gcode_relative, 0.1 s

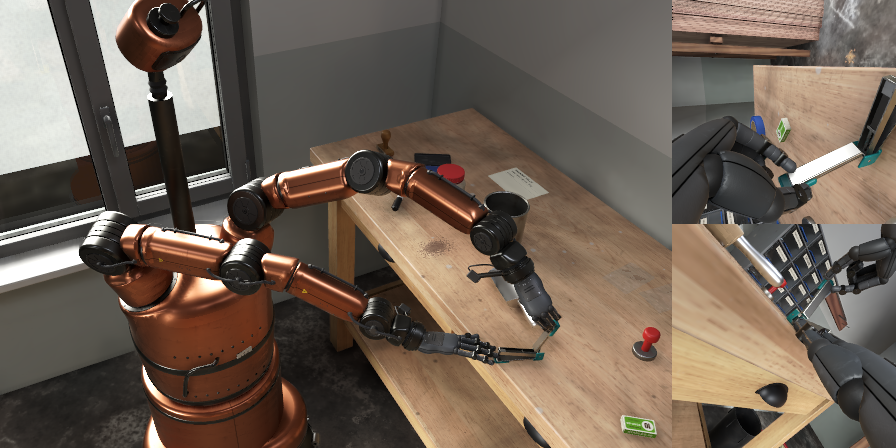R 546 442 828, 33 42 -85, 59 61 53, 25, tips 46 87 63, 23 120 81, 4 130 84, -15 121 82. L 628 567 977, 13 55 -83, -97 26 2, 6, tips 13 -26 104, 13 -54 105, 5 -36 60, -8 -34 55. Camera 1251 -197 1922, -71 34 -61, 43 90 0

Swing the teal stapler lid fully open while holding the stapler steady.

T1 G91 G1 X0.0 Y0.0 Z0.0 A0.0 B0.0 C0.0 S10.0
T2 G91 G1 X2.2 Y7.5 Z-2.1 A0.9 B-0.2 C0.0 S5.8
T2 M100 (index) -0.4 1.1 0.5
